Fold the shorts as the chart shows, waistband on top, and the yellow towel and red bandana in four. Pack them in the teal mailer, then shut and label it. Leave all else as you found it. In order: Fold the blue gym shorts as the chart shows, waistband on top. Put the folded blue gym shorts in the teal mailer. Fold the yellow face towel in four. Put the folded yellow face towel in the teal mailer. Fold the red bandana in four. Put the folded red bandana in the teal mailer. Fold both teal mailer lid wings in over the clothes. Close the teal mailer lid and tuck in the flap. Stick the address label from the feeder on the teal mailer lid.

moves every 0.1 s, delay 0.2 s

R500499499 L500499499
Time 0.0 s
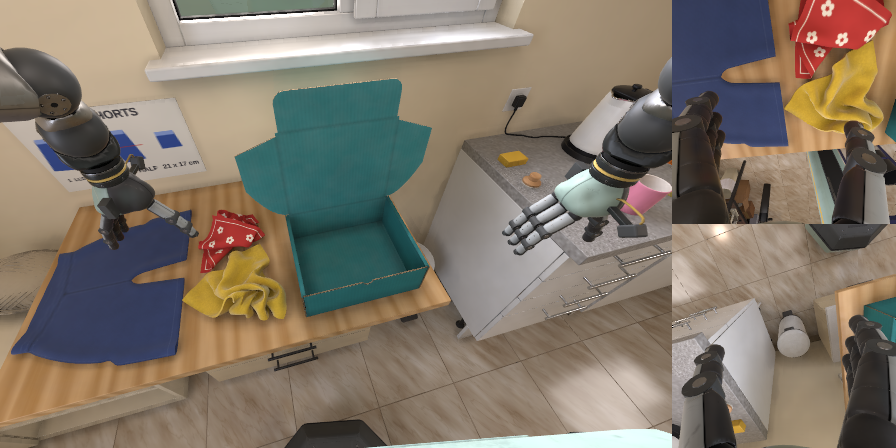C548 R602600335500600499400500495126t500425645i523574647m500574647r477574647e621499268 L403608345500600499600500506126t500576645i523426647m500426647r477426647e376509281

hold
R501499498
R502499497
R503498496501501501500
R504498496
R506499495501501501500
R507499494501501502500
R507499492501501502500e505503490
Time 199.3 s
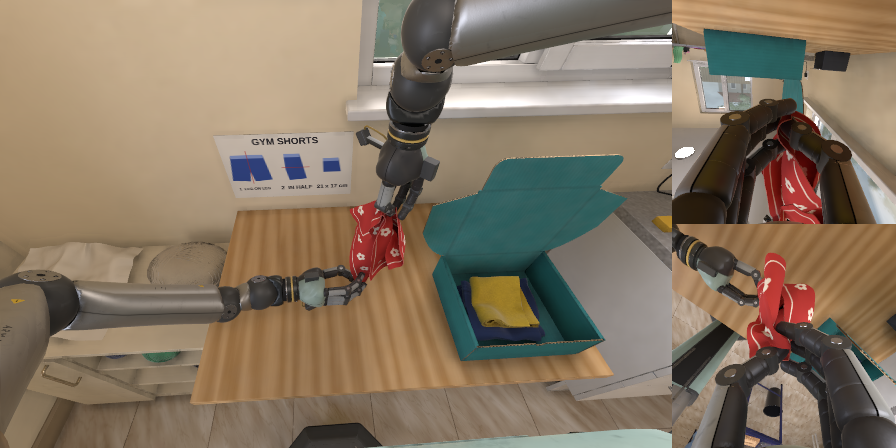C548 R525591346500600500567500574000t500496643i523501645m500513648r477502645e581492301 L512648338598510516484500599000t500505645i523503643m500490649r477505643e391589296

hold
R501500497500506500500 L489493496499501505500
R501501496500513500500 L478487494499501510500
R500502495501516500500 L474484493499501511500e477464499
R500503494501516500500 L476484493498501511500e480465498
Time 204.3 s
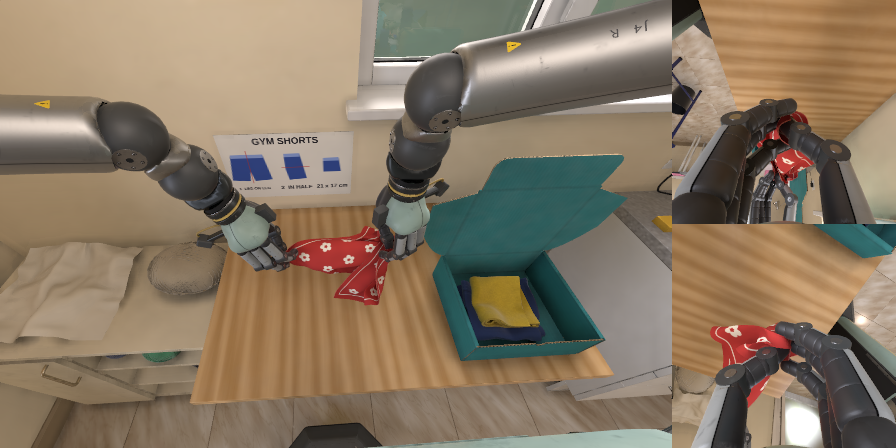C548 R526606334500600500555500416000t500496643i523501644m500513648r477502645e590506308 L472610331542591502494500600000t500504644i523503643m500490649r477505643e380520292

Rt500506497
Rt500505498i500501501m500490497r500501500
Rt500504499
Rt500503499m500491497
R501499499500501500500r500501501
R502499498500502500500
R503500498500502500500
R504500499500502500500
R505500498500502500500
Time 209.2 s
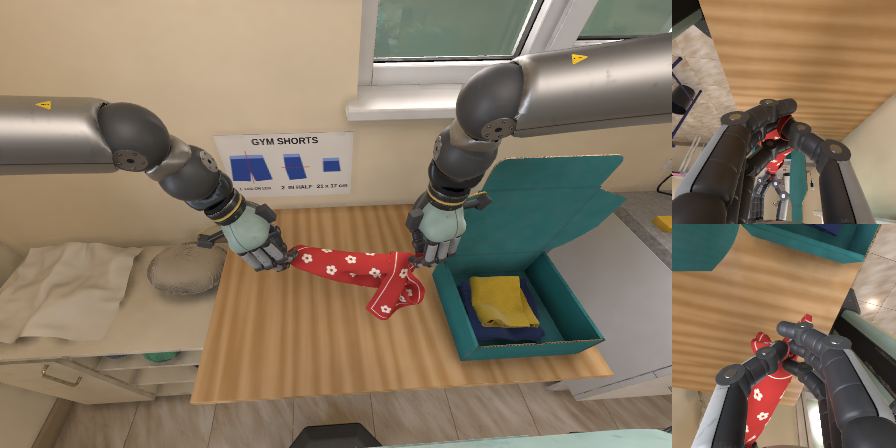C548 R541608332500600500536500407000t500495644i523502645m500512648r477503646e603510302 L472610331542591502494500600000t500504644i523503643m500489649r477505643e380520292

hold
hold
hold
hold
hold
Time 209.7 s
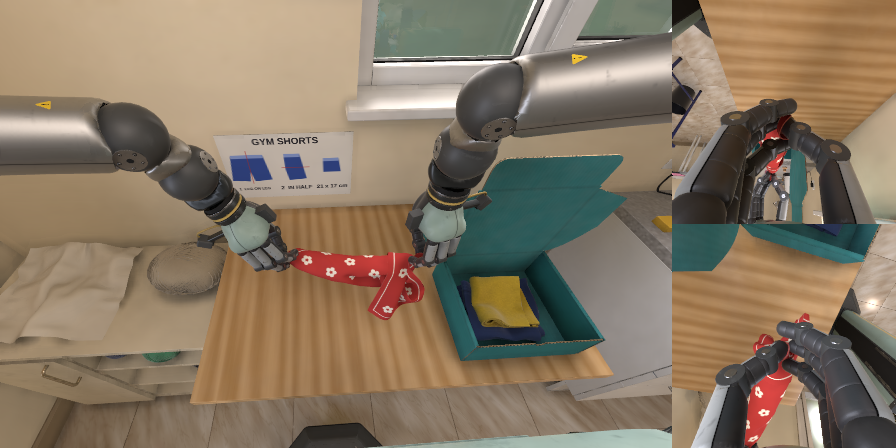C548 R541608332500600500536500407000t500495644i523502645m500512648r477503646e603510302 L472610331542591502494500600000t500504644i523503643m500489649r477505643e380520292

hold
hold
hold
hold
hold
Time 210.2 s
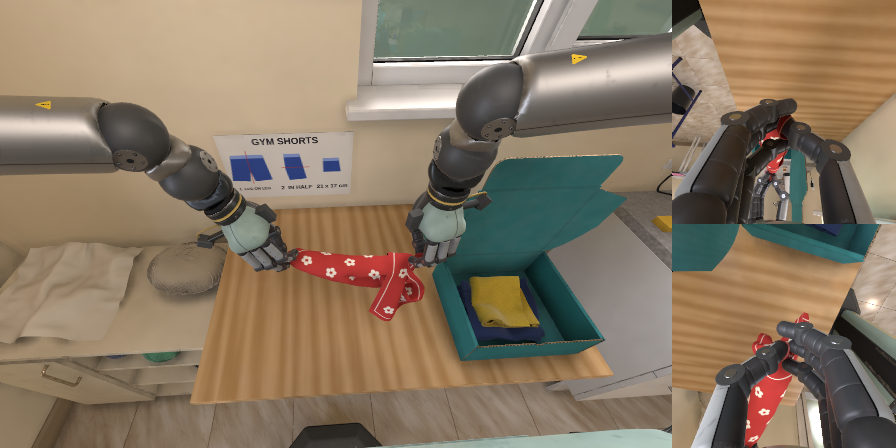C548 R541608332500600500536500407000t500495644i523502645m500512648r477503646e603510302 L472610331542591502494500600000t500503644i523503643m500489649r477505643e380520292

hold
hold
hold
hold
hold
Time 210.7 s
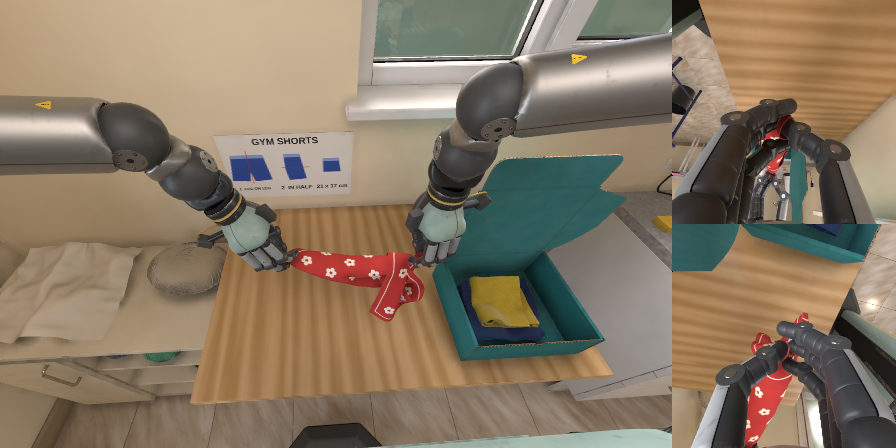C548 R541608332500600500536500407000t500495644i523502645m500512648r477503646e603510302 L472610331542591502494500600000t500503644i523503643m500489649r477505643e380520292

hold
hold
hold
hold
hold
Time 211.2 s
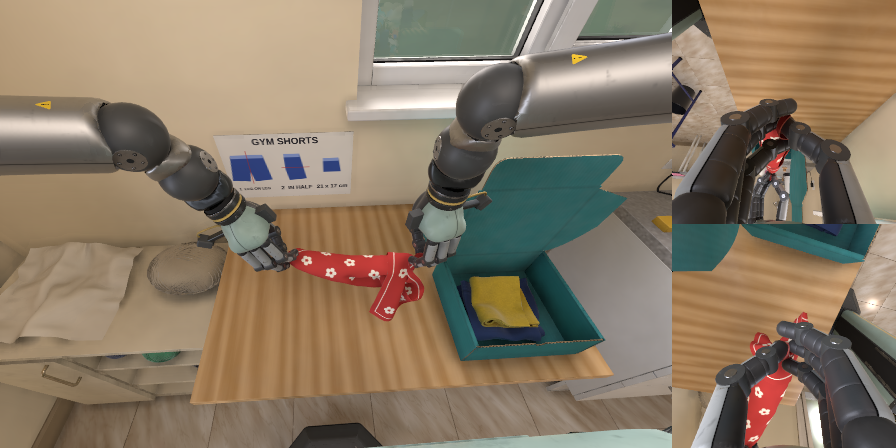C548 R541608332500600500536500407000t500495644i523502645m500512648r477503646e603510302 L472610331542591502494500600000t500503644i523503643m500489649r477505643e380520292

hold
hold
hold
hold
hold
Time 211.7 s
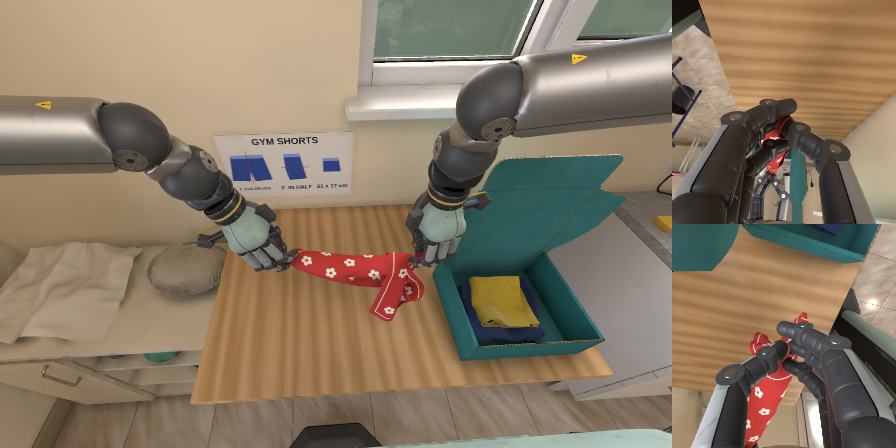C548 R541608332500600500536500407000t500495644i523502645m500512648r477503646e603510302 L472610331542591502494500600000t500503644i523503643m500489649r477505643e380520292

hold
hold
hold
hold
hold
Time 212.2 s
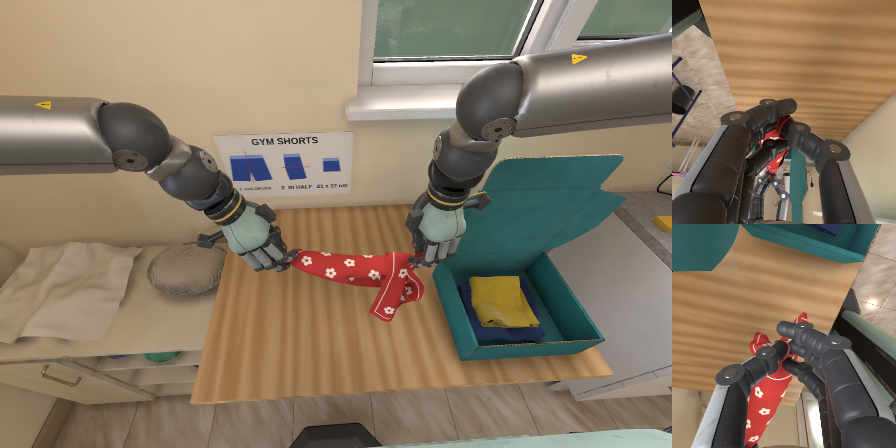C548 R541608332500600500536500407000t500495644i523502645m500512648r477503646e603510302 L472610331542591502494500600000t500503644i523503643m500489649r477505643e380520292

hold
hold
hold
hold
hold
hold
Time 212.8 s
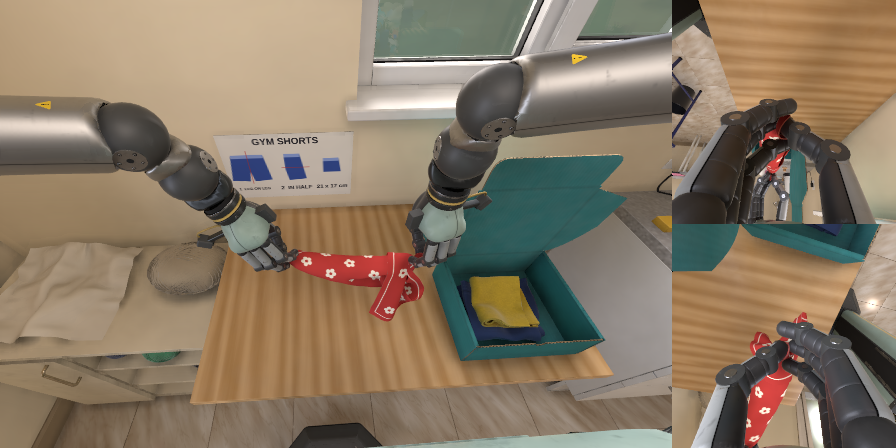C548 R541608332500600500536500407000t500495644i523502645m500512648r477503646e603510302 L472610331542591502494500600000t500503644i523503643m500489649r477505643e380520292

hold
hold
hold
hold
R498498498501493501500 L498497498504507499500
R495496497502486502500t500506497i500499499m500490496r500498499 L496495497508514499500t500489494i500499501r500499501
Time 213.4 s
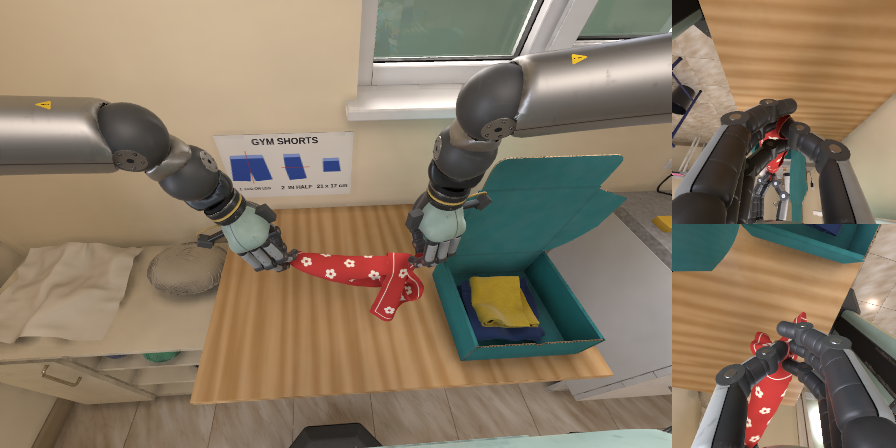C548 R541608332500600500536500407000t500495644i523502645m500512648r477503646e603510302 L472610331542591502494500600000t500503644i523503643m500488650r477505643e380520292

R494496497502484503500t500508496i500497499m500489496r500497499 L495495496510516499500m500516494
R494496497502484503500t500509496 L496495495510516499500t500490495
R495496497502485503500e503498496 L496495496509515499500
R495496498502485503500 L496495497509515499500t500491495i500499500m500516494
R495496498502484503500m500488496 L496495497509516498500r500499500
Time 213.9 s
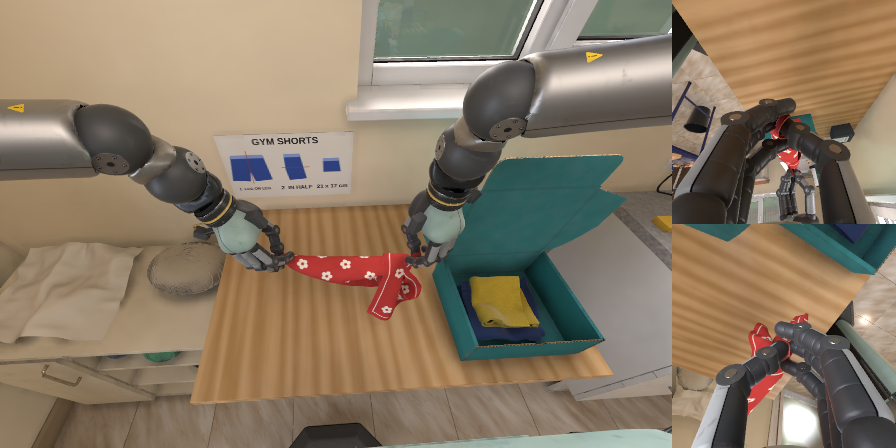C548 R538606331495600502558505419000t500496644i523500645m500512648r477501645e605510301 L470608330545589505519485597000t500503644i523502644m500488650r477504644e376520288

R495496497502484503500 L496495496509516498500
R495496497502485503500r500499500 L496495496509516499500t500491496e495498493
R495496498502485504500 L496495497509515499500e496498493
R496496498502484504500 L496496497509515499500e494501493
R496496498502484503500 L496496497509516499500e493502493
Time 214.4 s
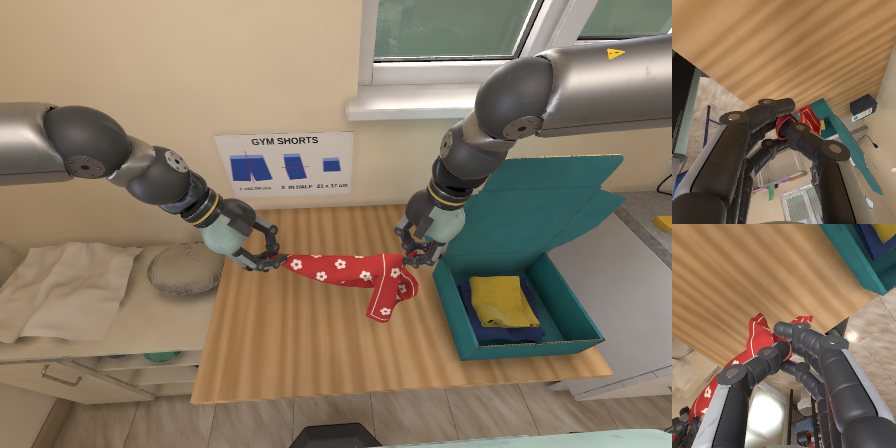C548 R535605331488599503579511440000t500497644i523499644m500513649r477500645e607509299 L468606329549587506546468583000t500503644i523502644m500488650r477504644e372521283

R496496498502484503500i500499500 L496495497510516499500m500516494e495501493
R496497497502485503500 L496496497509515499500e495501494
R496496497502485503500 L497496497509515498500e496502495
R497496498502484503500t500507496 L497496497509516498500
R497497499502484503500 L497496497509516499500
